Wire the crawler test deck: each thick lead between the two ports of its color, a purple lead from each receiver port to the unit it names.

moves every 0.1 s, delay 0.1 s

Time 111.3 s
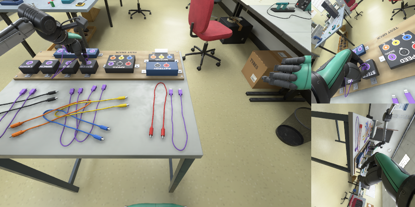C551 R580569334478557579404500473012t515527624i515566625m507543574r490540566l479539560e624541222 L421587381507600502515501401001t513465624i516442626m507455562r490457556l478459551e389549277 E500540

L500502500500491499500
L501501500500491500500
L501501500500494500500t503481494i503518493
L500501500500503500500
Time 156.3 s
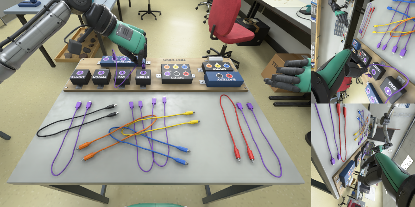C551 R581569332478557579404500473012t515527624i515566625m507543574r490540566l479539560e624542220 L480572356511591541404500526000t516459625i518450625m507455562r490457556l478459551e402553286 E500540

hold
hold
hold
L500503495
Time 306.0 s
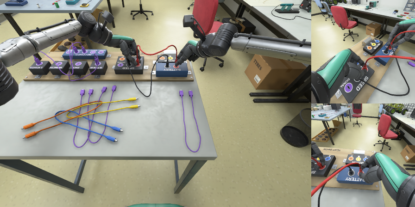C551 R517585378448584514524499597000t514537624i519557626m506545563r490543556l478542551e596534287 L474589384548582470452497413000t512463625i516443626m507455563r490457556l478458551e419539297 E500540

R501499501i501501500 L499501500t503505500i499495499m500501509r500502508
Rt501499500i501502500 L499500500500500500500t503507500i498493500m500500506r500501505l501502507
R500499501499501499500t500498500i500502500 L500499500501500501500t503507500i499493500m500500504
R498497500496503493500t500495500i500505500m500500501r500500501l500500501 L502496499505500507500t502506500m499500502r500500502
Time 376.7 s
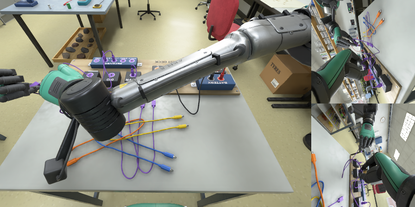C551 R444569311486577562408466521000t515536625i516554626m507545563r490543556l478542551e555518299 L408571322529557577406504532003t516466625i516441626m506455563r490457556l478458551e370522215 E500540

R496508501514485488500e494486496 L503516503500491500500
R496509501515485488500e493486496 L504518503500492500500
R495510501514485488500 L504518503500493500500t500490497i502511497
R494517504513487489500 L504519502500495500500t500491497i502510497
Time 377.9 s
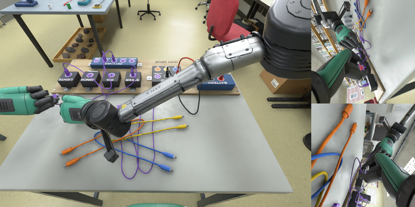C551 R438592322479557580403495478000t515536625i516554626m507545563r490543556l478542551e545523300 L411588325515557581401504516003t516466625i516441626m506455563r490457556l478458551e369525218 E500540

hold
hold
hold
R504500496
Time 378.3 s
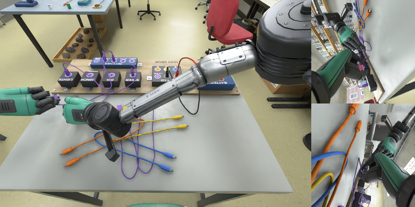C551 R437595323479557580403495478000t515536625i516554626m507545563r490543556l478542551e545526300 L412589325515557581401504516003t516466625i516441626m506455563r490457556l478458551e369525218 E500540

R508502492e509508501
R512504488e515514502
R512505487e513514501
R509507490e510513501
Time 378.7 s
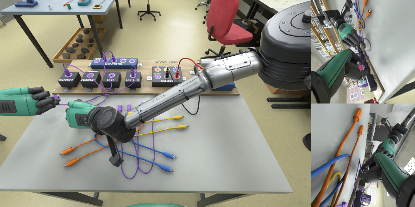C551 R441596320479557580403495478000t515536625i516554626m507545563r490543556l478542551e548528301 L411589325515557581401504516003t516466625i516441626m506455563r490457556l478458551e369525218 E500540

R504508495e505513500
R502507498e502511500
Re501504500
hold
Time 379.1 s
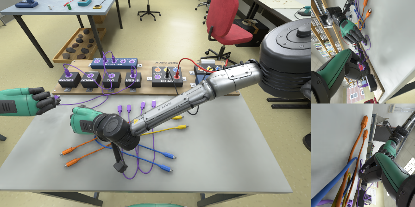C551 R442599318479557580403495478000t515536625i516554626m507545563r490543556l478542551e551534301 L412589325515557581401504516003t516466625i516441626m506455563r490457556l478458551e369525218 E500540

hold
hold
R500500500t501509497i501491497
R500501500t501500500i500499500
R500500500t500499500i500501500
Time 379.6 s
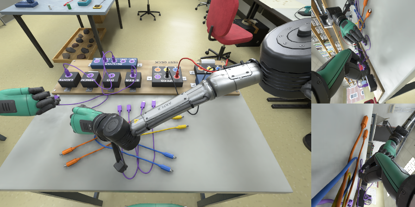C551 R442599318479557580403495478000t515536625i516555626m507545563r490543556l478542551e551534301 L412589325515557581401504516003t516466625i516441626m506455563r490457556l478458551e369525218 E500540

Rt500499500i500501500
R501497500t500498500i500502500
R502497500t500498500i500503500
R503497501t500492499i499509499m500498503r500499504l500499501
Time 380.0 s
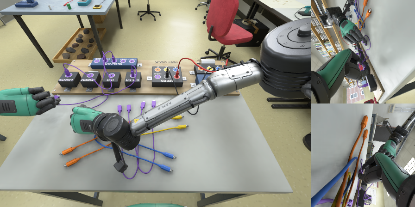C551 R443599318479557580403495478003t516533625i516557626m507545563r490543556l478542551e551534301 L412589325515557581401504516003t516466625i516441626m506455563r490457556l478458551e369525218 E500540

R505498501i499509499m500499504l501498505
R506498501t499496500m500499507r500498507l500499504
R506498501l500499503
Rr500501503l500500502
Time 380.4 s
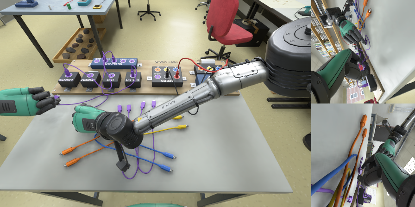C551 R444598318479557580403494478013t515527624i515566625m507544568r490541562l478540555e553533301 L412589325515557581401504516003t516466625i516441626m506455563r490457556l478458551e369525218 E500540

R502499500m500500502r500500502
Rm500500502r500500502l500500502
Rr500499502
Rm499500502l500500502
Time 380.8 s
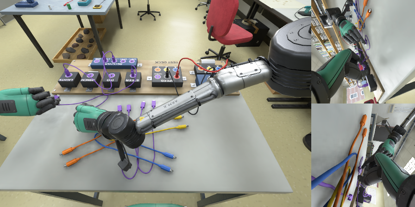C551 R445598318479557580403495478013t515527625i515567625m507544571r490541565l478540557e554533301 L412589325515557581401504516003t516466625i516441626m506455563r490457556l478458551e369525218 E500540

Rm499500502 L499496499
Rm500500502l501500501 L497490497
Rm500500502 L496483495498498499500
L495478494494494495500
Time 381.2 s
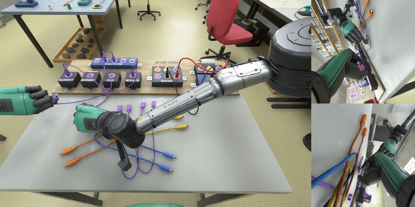C551 R445598318479557580403495478013t515527625i515567625m506543573r490541566l478540559e554532301 L411587325515557581401504516003t516466625i516441626m506455563r490457556l478458551e369524217 E500540

L496478494490490491500
R500500500 L496482496486487488500
L497487498485485487500
L497489499484484487500
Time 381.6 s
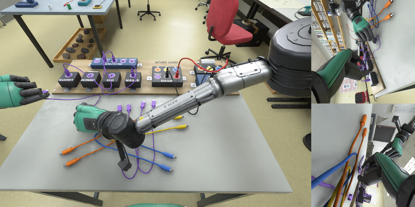C551 R445598318479557580403495478013t515527625i515567625m506543574r490541566l479540559e554533301 L409579323512567573402518499003t516466625i516441626m506455563r490457556l478458551e371519213 E500540

L498490499484484487500
L498490499484484486500
L498491499485484486500
L498491499485485486500e504489499
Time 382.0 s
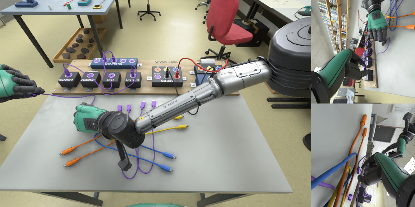C551 R445598318479557580403495478013t515527625i515567625m506543574r490541566l479540559e554533301 L408576322510580559409532472003t516466625i516441626m506455563r490457556l478458551e372514212 E500540

L498491499485485487500e504488500
L497491499484485487500
L497491499484484487500
L497492499484484486500
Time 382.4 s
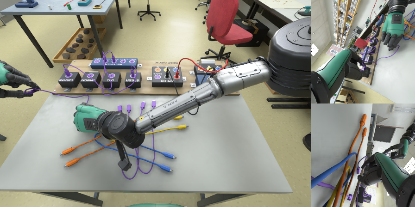C551 R445598318479557580403495478013t515527625i515567625m506543574r490541566l479540559e554533301 L407573321514588546422538450003t516466625i516441626m506455563r490457556l478458551e374509212 E500540

L498491499485484486500
L497492499485484487500
L497492498484485487500
L497492498484485487500
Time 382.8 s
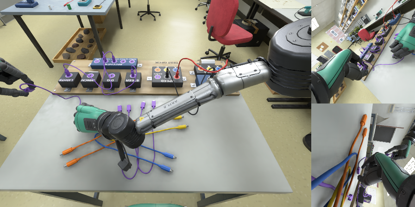C551 R445598318479557580403495478013t515527625i515567625m506543574r490541566l479540559e554533301 L406570320524593528446536424003t516466625i516441626m506455563r490457556l478458551e377501213 E500540

L497492498484485486500
L497493497484484487500
L497493497484484487500
L497493497484485487500
